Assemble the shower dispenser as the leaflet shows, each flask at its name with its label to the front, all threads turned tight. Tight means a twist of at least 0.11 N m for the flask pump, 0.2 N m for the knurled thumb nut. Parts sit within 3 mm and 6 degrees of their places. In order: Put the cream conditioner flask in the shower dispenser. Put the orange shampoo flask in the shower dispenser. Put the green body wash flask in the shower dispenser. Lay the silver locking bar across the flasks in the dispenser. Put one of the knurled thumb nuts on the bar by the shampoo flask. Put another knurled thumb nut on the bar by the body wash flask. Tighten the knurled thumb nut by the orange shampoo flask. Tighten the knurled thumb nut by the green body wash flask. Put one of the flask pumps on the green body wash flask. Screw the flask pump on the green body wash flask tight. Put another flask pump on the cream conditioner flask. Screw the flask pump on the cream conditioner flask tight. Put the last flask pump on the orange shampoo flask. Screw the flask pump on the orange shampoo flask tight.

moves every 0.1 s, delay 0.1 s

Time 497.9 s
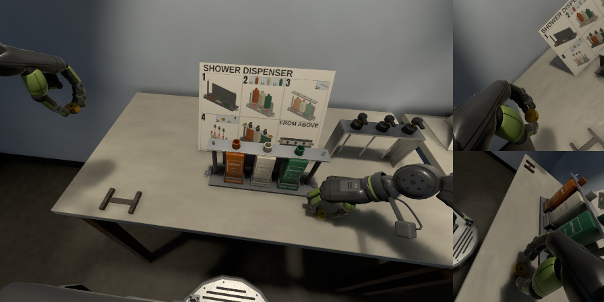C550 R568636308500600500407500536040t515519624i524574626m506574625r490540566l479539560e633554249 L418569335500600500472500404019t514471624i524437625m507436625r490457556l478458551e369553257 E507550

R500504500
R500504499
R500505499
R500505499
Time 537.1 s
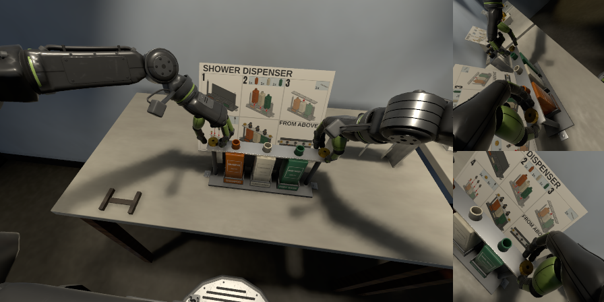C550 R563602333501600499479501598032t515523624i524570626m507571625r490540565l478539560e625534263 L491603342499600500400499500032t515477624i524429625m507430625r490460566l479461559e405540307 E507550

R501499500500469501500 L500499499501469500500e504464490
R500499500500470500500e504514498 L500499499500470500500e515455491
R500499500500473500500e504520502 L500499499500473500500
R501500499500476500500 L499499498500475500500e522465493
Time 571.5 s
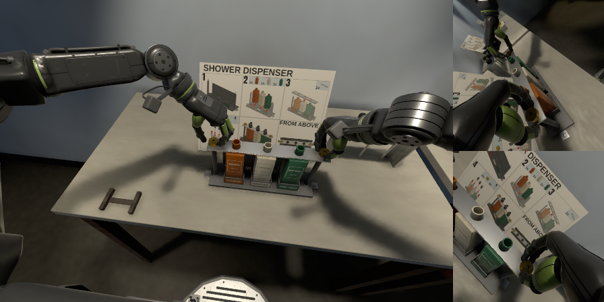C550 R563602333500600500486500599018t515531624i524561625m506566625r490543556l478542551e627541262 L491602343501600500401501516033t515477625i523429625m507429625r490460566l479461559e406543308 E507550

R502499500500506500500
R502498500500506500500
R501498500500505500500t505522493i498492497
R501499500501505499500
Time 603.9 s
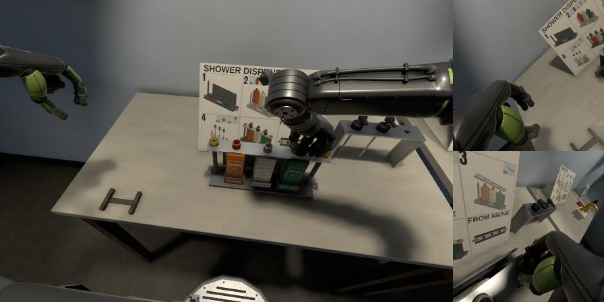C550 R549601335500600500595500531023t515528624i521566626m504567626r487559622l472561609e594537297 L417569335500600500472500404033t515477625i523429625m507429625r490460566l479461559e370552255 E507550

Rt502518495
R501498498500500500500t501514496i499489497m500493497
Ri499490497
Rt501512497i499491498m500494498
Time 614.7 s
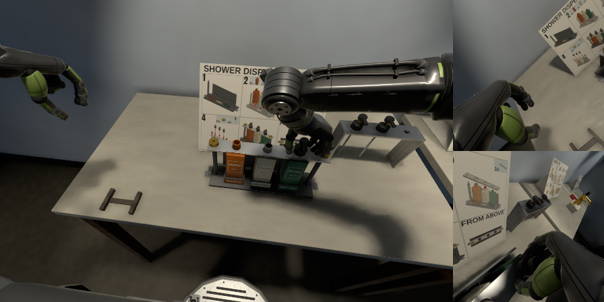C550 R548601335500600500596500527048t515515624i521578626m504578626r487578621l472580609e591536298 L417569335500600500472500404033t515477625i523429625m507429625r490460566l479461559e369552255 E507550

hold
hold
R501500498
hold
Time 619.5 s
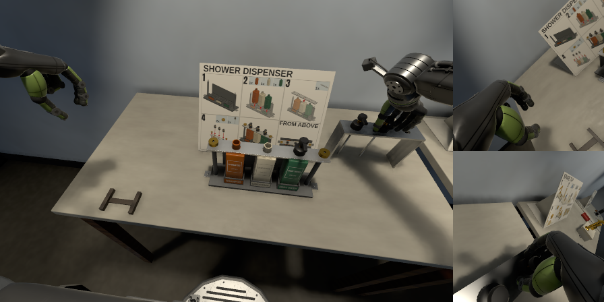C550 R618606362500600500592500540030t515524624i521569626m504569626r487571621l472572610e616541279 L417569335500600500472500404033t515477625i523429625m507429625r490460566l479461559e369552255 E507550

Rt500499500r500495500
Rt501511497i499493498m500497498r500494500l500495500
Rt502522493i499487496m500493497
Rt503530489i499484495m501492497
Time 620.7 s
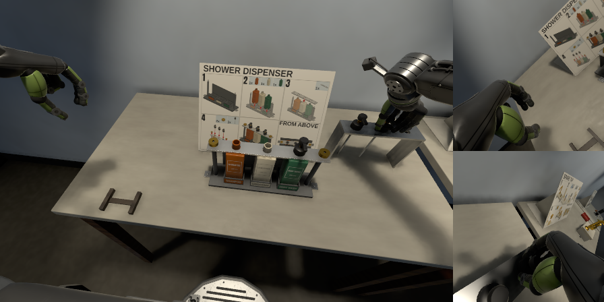C550 R618605362500600500592500540023t515528624i522566626m503566626r487558621l472561610e616540279 L417569335500600500472500404033t515477625i523429625m507429625r490460566l479461559e369552255 E507550

R500461499t501521493i499485495m501491497
R500452498e497480496
R501448499t501520494e495479497
R501447499i499486496e494480497
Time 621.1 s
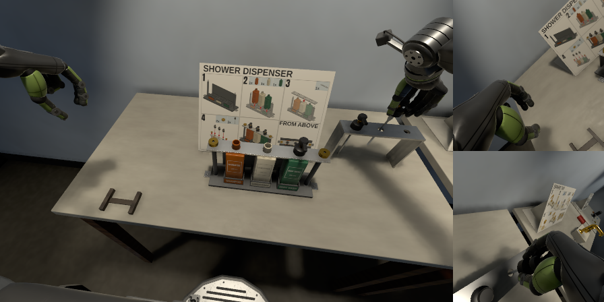C550 R617588362500600500592500540023t515528624i522566626m504566626r487558621l472561610e615535278 L417569335500600500472500404033t515477625i523429625m507429625r490460566l479461559e369552255 E507550

R499448499500496500500e494480497
R498450500500490500500
R493457501500481501500
R486464501500472501500i499487496m501492497
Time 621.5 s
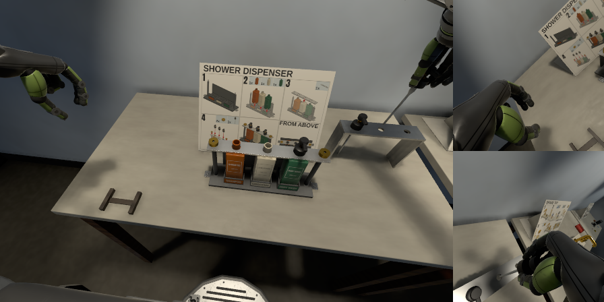C550 R617565362500600500587500550023t515527624i522566626m504566626r487558621l472561610e614526275 L417569335500600500472500404033t515477625i523429625m507429625r490460566l479461559e369552255 E507550

R478471502500468500500
R472477502500468500500
R467483501500468500500e502497495
R464487500500467500500e502499496
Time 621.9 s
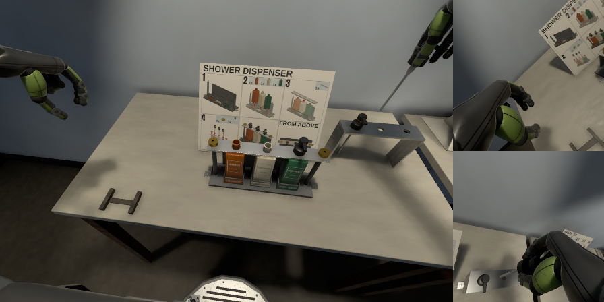C550 R606554364500600500554500584023t515527624i522566626m504566626r487558621l472561610e615524272 L417569335500600500472500404033t515477625i523429625m507429625r490460566l479461559e369552255 E507550

R463492499500467501500e502502498
R463495498500468501500
R464498497500468500500
R463499495500468501500
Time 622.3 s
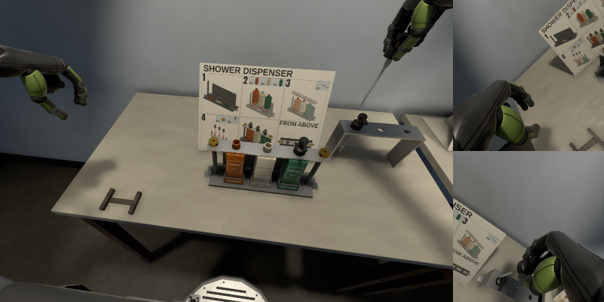C550 R590551363500600500507500600023t515527624i522566626m504566626r487558621l472561610e616524271 L417569335500600500472500404033t515477625i523429625m507429625r490460566l479461559e369552255 E507550

R463500493499468501500
R463501492500468500500
R463503491500468501500e495505510
R464504489500468501500e494505511
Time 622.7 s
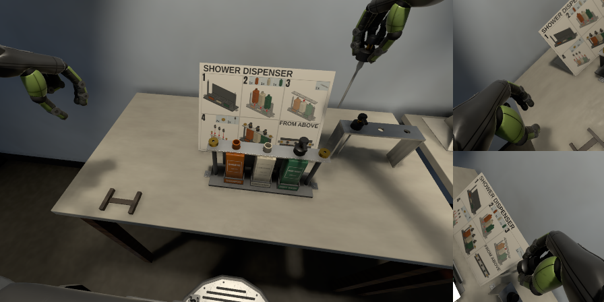C550 R573551360501600500459500591023t515527624i522566626m504566626r487558621l472561610e615527274 L417569335500600500472500404033t515477625i523429625m507429625r490460566l479461559e369552255 E507550

R465504488500468500500e492507514
R465505486499467500500e490508516
R467505485499468501500e489507516
R467505485500468501500e487507516
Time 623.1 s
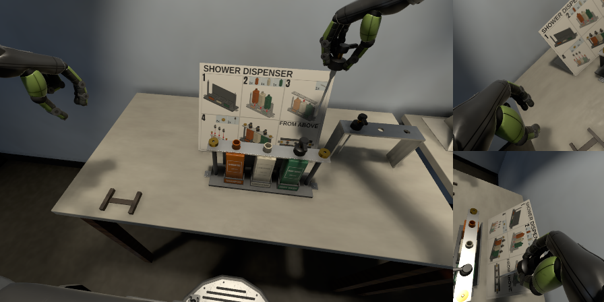C550 R557554355500600500420501561023t515527624i522566626m504566626r487558621l472561610e612530280 L417569335500600500472500404033t515477625i523429625m507429625r490460566l479461559e369552255 E507550

R467505483500468500500
R467506481500468500500
R468506480499468501500
R469507480499468501500
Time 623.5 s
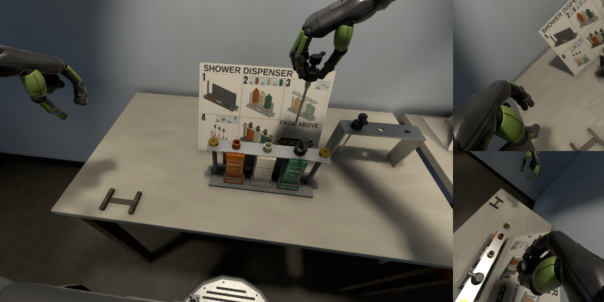C550 R543556347500600500401500516023t515527624i522566626m504566626r487558621l472561610e606533287 L417569335500600500472500404033t515477625i523429625m507429625r490460566l479461559e369552255 E507550

R471507480500469500500e479503517
R474506481500472500500e479501515
R479505483500477500500
R485504487500483500500
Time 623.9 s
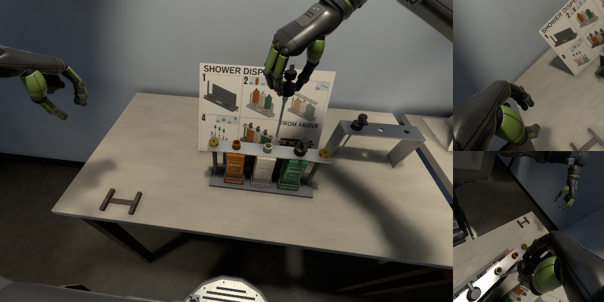C550 R530560339500600500404500471023t515527624i522566626m504566626r487558621l472561610e597535294 L417569335500600500472500404033t515477625i523429625m507429625r490460566l479461559e369552255 E507550

R493501493499491500500
R499499497
hold
hold
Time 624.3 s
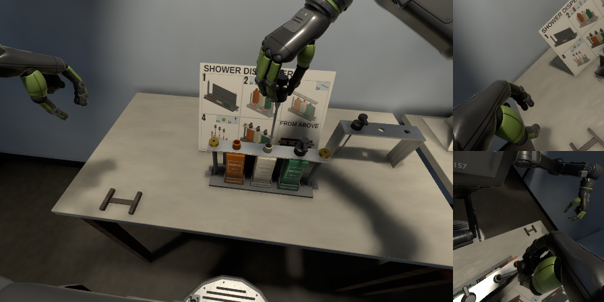C550 R527561337501600499408500460023t515527624i522566626m504566626r487558621l472561610e593536297 L418569335500600500472500404033t515477625i523429625m507429625r490460566l479461559e369552255 E507550

hold
hold
hold
R502499499
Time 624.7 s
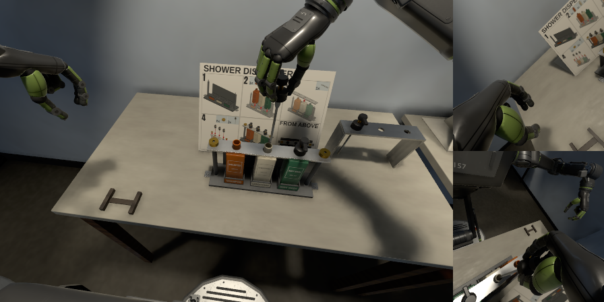C550 R527561337501600499408500460023t515527624i522566626m504566626r487558621l472561610e593536297 L417569335500600500472500404033t515477625i523429625m507429625r490460566l479461559e369552255 E507550

hold
hold
R501499498
hold
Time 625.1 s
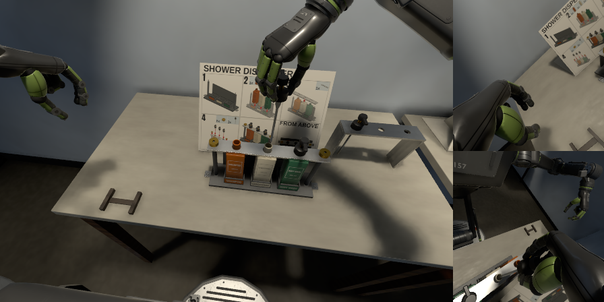C550 R527561337501600499408500460023t515527624i522566626m504566626r487558621l472561610e593536297 L417569335500600500472500404033t515477625i523429625m507429625r490460566l479461559e369552255 E507550

R500504499
R499512499
R500522499
R501531499e506515500
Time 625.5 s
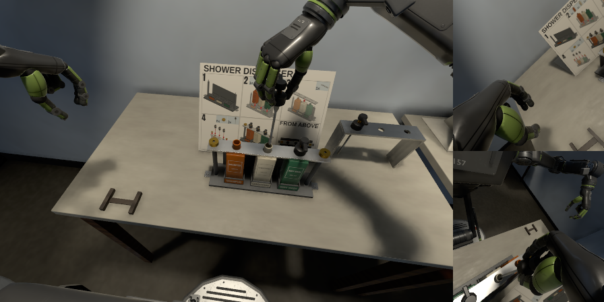C550 R527564337501600500408500460023t515527624i522566626m504566626r487558621l472561610e594538297 L417569335500600500472500404033t515477625i523429625m507429625r490460566l479461559e369552255 E507550

R502536499e507516499
R502539498t503520494e507518499
R501539498
R501538498
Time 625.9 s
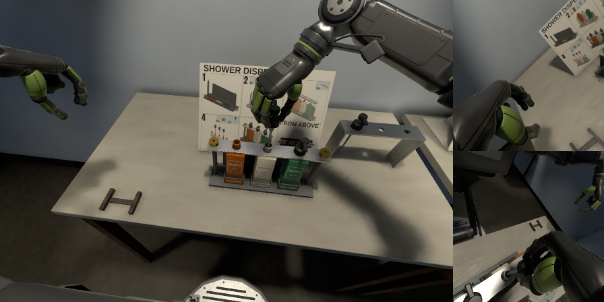C550 R527581337501600499408500460023t515527624i522566626m504566626r487558621l472561610e597545297 L417569335500600500472500404033t515477625i523429625m507429625r490460566l479461559e369552255 E507550

R502534498
R502527498t501521493
R501517499
R501507498
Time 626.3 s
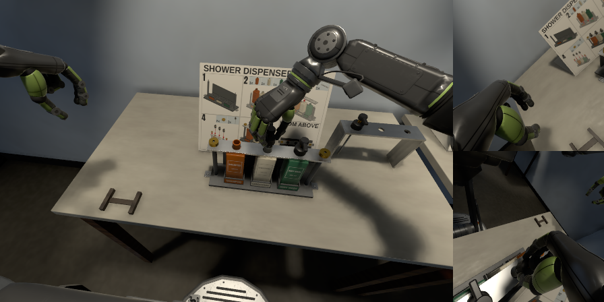C550 R527595337501600499408500461023t516527624i522566626m504566626r487558621l472561610e598553296 L417569335500600500472500404033t515477625i523429625m507429625r490460566l479461559e369552255 E507550

hold
hold
hold
R501500500
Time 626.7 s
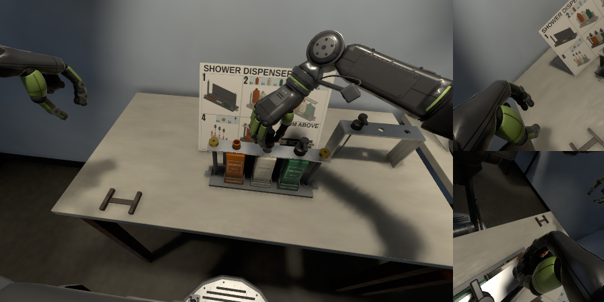C550 R527596337500600499408500461023t516527624i522566626m504566626r487558621l472561610e599554296 L417569335500600500472500404033t515477625i523429625m507429625r490460566l479461559e369552255 E507550

R502502501
R502504501e498499501
R502504500
R501504499
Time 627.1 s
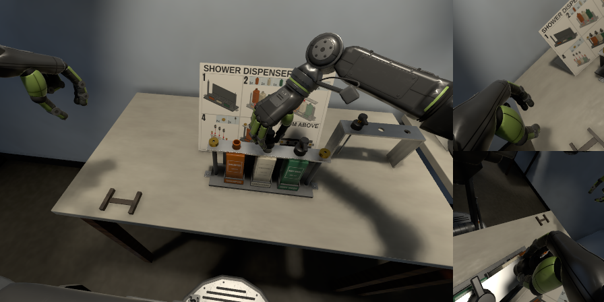C550 R528597338501600499408500461023t516527624i522566626m504566626r487558621l472561610e598554296 L417569335500600500472500404033t515477625i523429625m507429625r490460566l479461559e369552255 E507550

R501505499
R501505499t501522493i499486496m500491496
R501504499
R501504499
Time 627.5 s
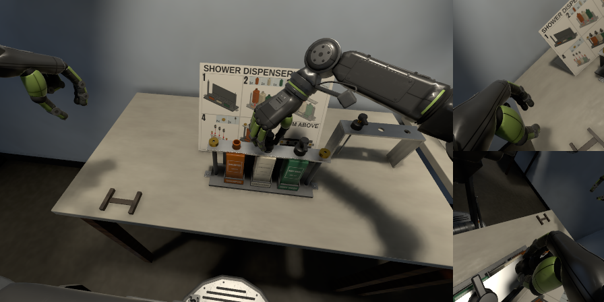C550 R528600338500600499408500461023t516527624i522566626m504565625r487558621l472561610e598555296 L417569335500600500472500404033t515477625i523429625m507429625r490460566l479461559e369552255 E507550

hold
R501499499
hold
R501499500
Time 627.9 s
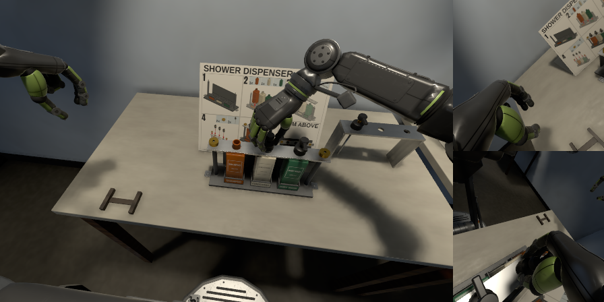C550 R528600338500600499408500461023t516527624i522566626m503565625r487558621l472561610e598556296 L417569335500600500472500404033t515477625i523429625m507429625r490460566l479461559e369552255 E507550

hold
hold
hold
R501500499501522500500
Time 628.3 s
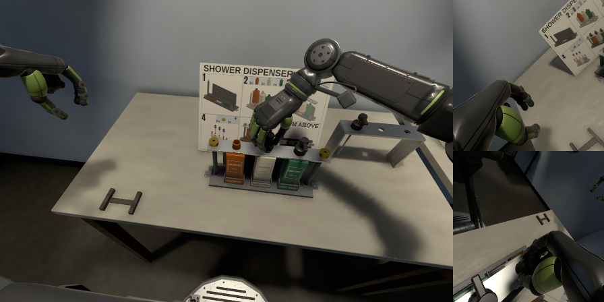C550 R528600338500600499408500461023t515527624i522566626m503565625r487558621l472561610e598556296 L417569335500600500472500404033t515477625i523429625m507429625r490460566l479461559e369552255 E507550

R501501499501544500500
R501501498501549500500e529486477
R500500499501548500500e520466480
R500500500501543501500e509454485
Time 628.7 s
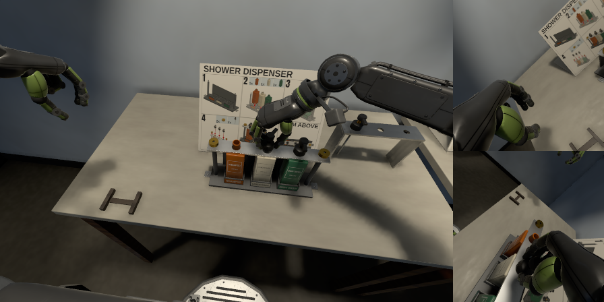C550 R527601338501600500402501519023t515527624i522566626m503565625r487558621l472561610e608553290 L417569335500600500472500404033t515477625i523429625m507429625r490460566l479461559e369552255 E507550

R500500499500537501500e502458489
R500500499500534500500
R500500499500533500500e491472499
R501500498500533500500
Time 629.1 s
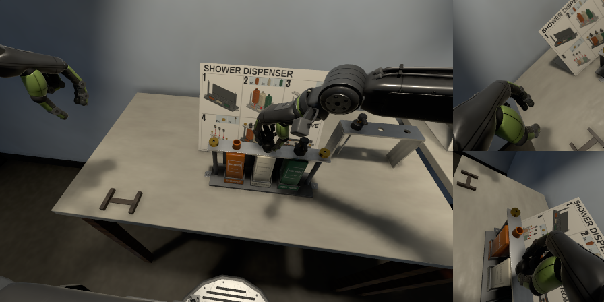C550 R527600338500600500427500568023t515527624i522566626m503565625r487558621l472561610e610535285 L417569335500600500472500404033t515477625i523429625m507429625r490460566l479461559e369552255 E507550

R501500499500534500500
R500499500501537500500e482490511
R500499500501543500500
R500499500500549500500e464490521
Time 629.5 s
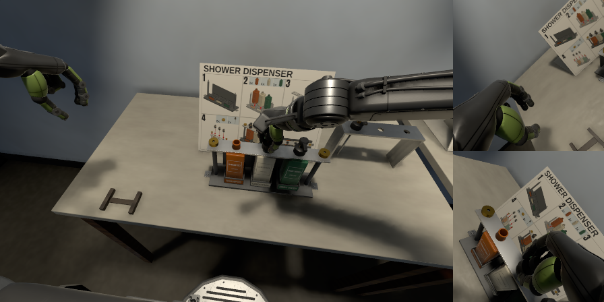C550 R527601338500600500472500596023t515527624i522566626m503565625r487558621l472561610e604529287 L417569335500600500472500404033t515477625i523429625m507429625r490460566l479461559e369552255 E507550

R500499500500552500500
R500499500501554499500e452494523
R500499500500554499500
R501499500500554499500e454502518
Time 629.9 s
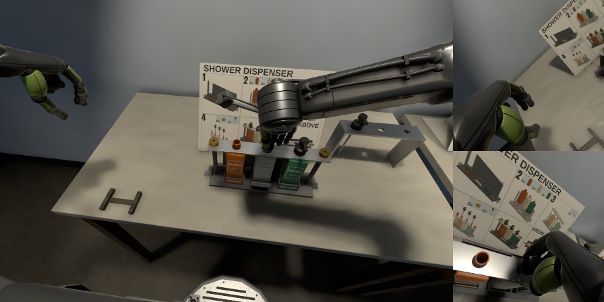C550 R527600338499600500548500588023t514527624i522565626m503565625r487558621l472561610e587525296 L417569335500600500472500404033t515477625i523429625m507429625r490460566l479461559e369551255 E507550

R501499500500553500500
R501499499500547500500
R501499498500527500500
hold
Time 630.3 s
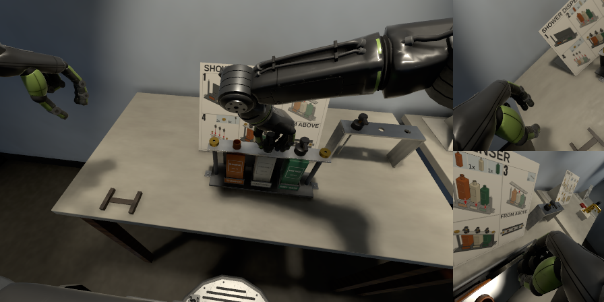C550 R527600339500600501594500535023t514527624i522565626m503566625r487558621l472561610e571528302 L418569335500600500472500404033t515477625i523429625m507429625r490460566l479461559e370551255 E507550

R500498498499501500500
hold
hold
Rt502514496i499491497m501495498
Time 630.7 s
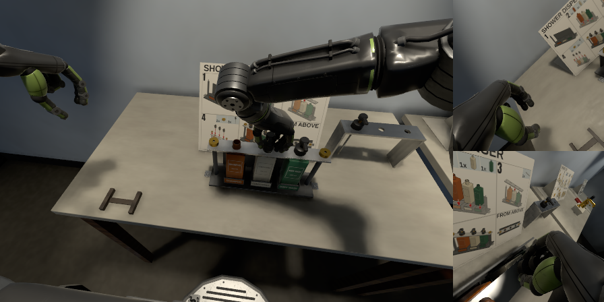C550 R527600338500600500595500532023t514527624i522565626m503566625r487558621l472561610e570528302 L418569335500600500472500404033t515477625i523429625m507429625r490460566l479461559e369551255 E507550

Rt500503500i500498500m500499500
R501498499t500498500i500501500m500501500r500502500l500502500
Rt500497500i500503500m500503500r500504500l500504500
Rt500494500i500507500m500506500r500509500l500508500
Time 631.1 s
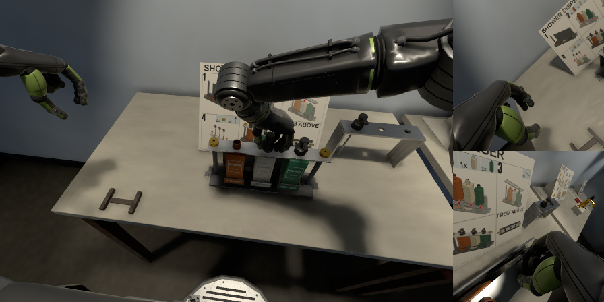C550 R527600338500600500595500532027t514525625i522567626m503567626r487559621l472562610e570528302 L418569335500600500472500404033t515477625i523429625m507429625r490460566l479461559e370552255 E507550

Rt501488499i500514499m500513499r500513500l500515500
Rt501491500i500510500m500510500
Rt501495500i499505500r500511500l501512499
Rm501501500r500508500
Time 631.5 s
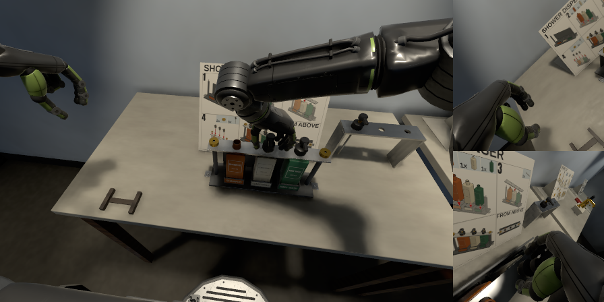C550 R527600339500600500595500532049t514515624i522579626m503579625r487573621l472577610e570528302 L418569335500600500472500404033t515477625i523429625m507429625r490460566l479461559e370551255 E507550

Rl500503500
R501498499
R501495499
R501491499
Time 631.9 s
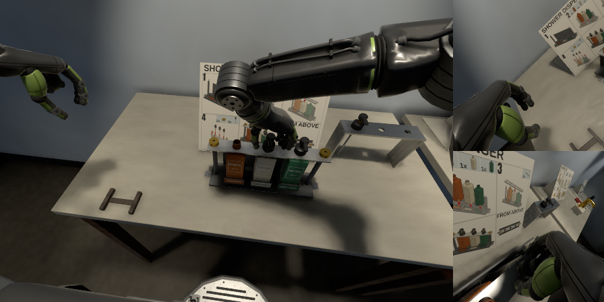C550 R527600339500600500595500532050t515514624i521579626m504579625r487579621l472581609e570528302 L418569335500600500472500404033t515477625i523429625m507429625r490460566l479461559e370551255 E507550

R501485498t500501500
R501481498e498488496
R501479499
R500481499500498500500
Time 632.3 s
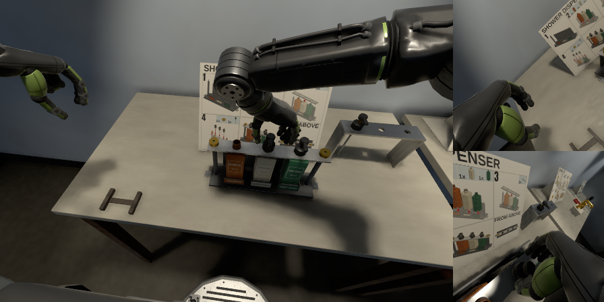C550 R527593338500600500595500532049t515515624i521579626m504579625r487579621l472581610e570525301 L418569335500600500472500404033t515477625i523429625m507429625r490460566l479461559e370552255 E507550

R500486499500489500500
R501490499500476500500
R502494498499461500500
R501497498499449500500e538496485
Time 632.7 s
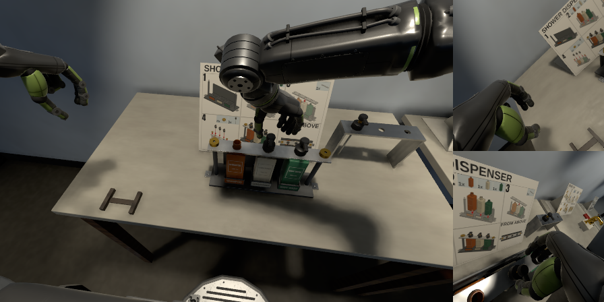C550 R527588339500600500583500556049t515515624i521579626m504579625r487579621l472581610e574521299 L418569335500600500472500404033t515477625i523429625m507429625r490460566l479461559e370552255 E507550

R501499498500445500500
R501500497500445500500
R501500497499444500500e547513479
R501500498499446500500
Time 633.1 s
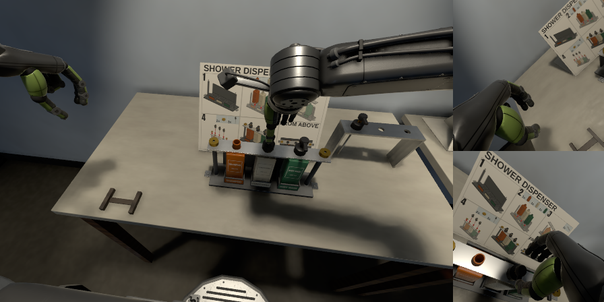C550 R527588338501600499515500599049t515515624i521579626m504579625r487579621l472581610e592522292 L418569335500600500472500404033t515477625i523429625m507429625r490460566l479461559e369552255 E507550

R501500498500452501500e533514481
R501502498500457501500
R501504499500459501500
R502509499499461501500
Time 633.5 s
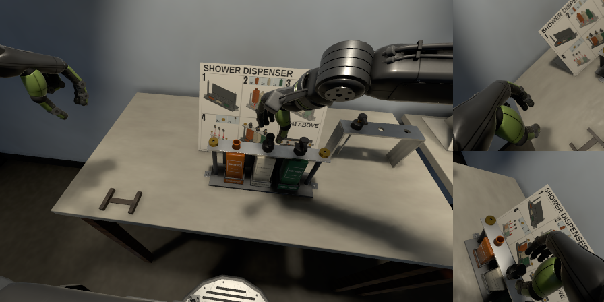C550 R527588338502600500446501584049t515515624i521579626m504579625r487579621l472581610e607528284 L417569335500600500472500404033t515477625i523429625m507429625r490460566l479461559e369552255 E507550

R502512500499462501500
R501514500500461501500e504544509
R501516499500458501500e498559514
R502518498500457500500e488558517 Le500499501
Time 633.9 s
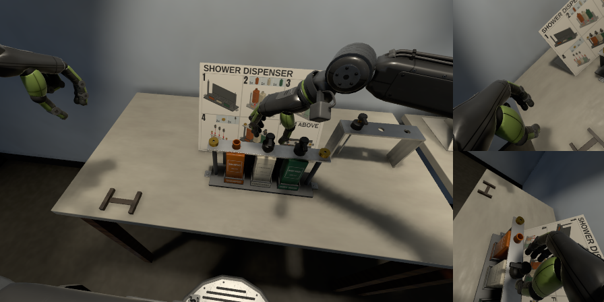C550 R527594338501600500408500540049t515515624i521579626m504579625r487579621l472581610e611542285 L417569335500600500472500404033t515477625i523429625m507429625r490460566l479461559e369552255 E507550

R502515499500452500500e477542520
R502511499500451500500e470520523
R501505499500467500500
R500502498500488500500
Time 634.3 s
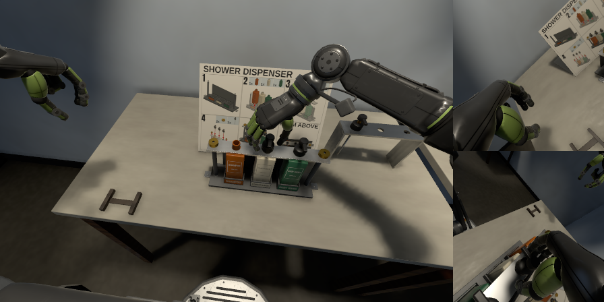C550 R527600338500600500404500472049t515515624i521579626m504579625r487579621l472581610e602560293 L417569335500600500472500404033t515477625i523429625m507429625r490460566l479461559e369551255 E507550

hold
hold
hold
hold
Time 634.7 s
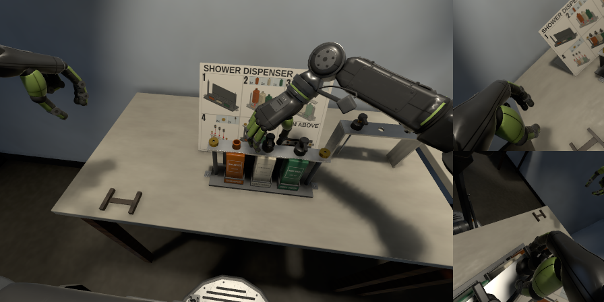C550 R527600338500600501405500468049t515515624i521579626m504579625r487579621l472581610e600561295 L418569335500600500472500404033t515477625i523429625m507429625r490460566l479461559e369552255 E507550

hold
R501499500
hold
hold
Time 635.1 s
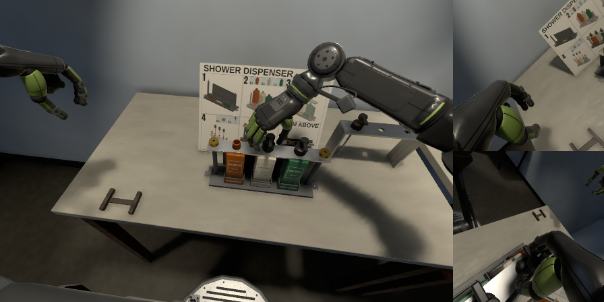C550 R528600338500600501405500468049t515515624i521579626m504579625r487579621l472581610e600561295 L417569335500600500472500404033t515477625i523429625m507429625r490460566l479461559e369552255 E507550

hold
R501499499500501500500t500511500i500489500m500490500r500490500l500491500
R500499499500503500500t500512500i500488500m500488500r500488500l500489500
R501499498500503500500t500511500i500486499m500488500r500488500l500490500
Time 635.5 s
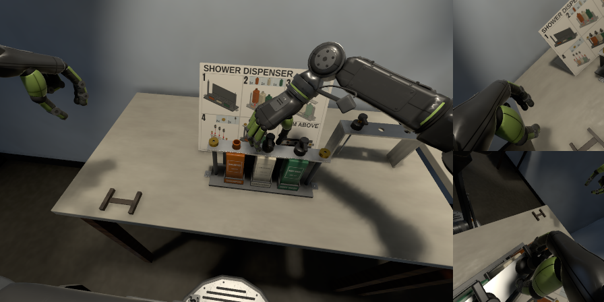C550 R528600338500600500405500469038t515520624i521573626m504574625r487574621l472576610e600561295 L417569335500600500472500404033t515477625i523429625m507429625r490460566l479461559e369552255 E507550

R501499498500504500500t500509500i500493499m500493500l500490500
R501500499500509500500t500498500i500499500m500495500r500496500l500494500
R501500499501516500500t501501499i500497499m499500500r500494500l501494500
R501500499501530500500t502513496i500491498m500498499
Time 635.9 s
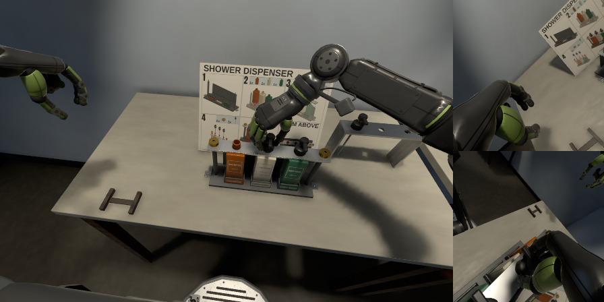C550 R527600338500600500402500481027t514524625i521567626m504565625r487564621l472565610e602561294 L417569335500600500472500404033t515477625i523429625m507429625r490460566l479461559e369552255 E507550

R501499499500542500500t504526492i500486496m500495498e524489481
R501498498500545500500t504532488i499482494m500493497
R500498498501543500500t505530489
R499498499501541500500i498480493m501492497r500499500l500499500
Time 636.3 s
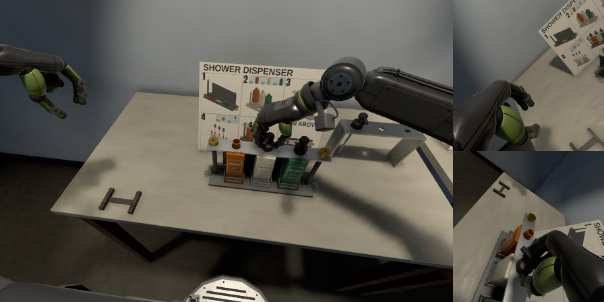C550 R527600338501600500408501539022t513529623i522567626m504564625r487560621l473562610e610556287 L417568335500600500472500404033t515477625i523429625m507429625r490460566l479461559e369551255 E507550

R499499500501542501500t506528490e500496500
R499499500501542501500t506526491i499481494m501493498
R499498500500544500500i499482495m500494498
R498498500500547500500t506525492i499483495
